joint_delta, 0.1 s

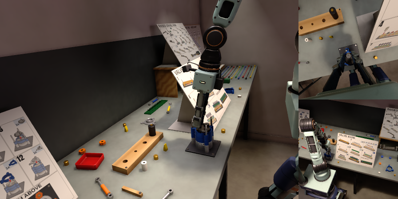R joints -37 14 -21 144 6 12 13, 361 86 107, 21 0 -98, -1 -100 0, 25. Torso joints 392. Base. Camera 167 706 411, 50 -80 -31, -86 -49 -12

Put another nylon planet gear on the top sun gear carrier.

R425433427487426580580500 B500500500
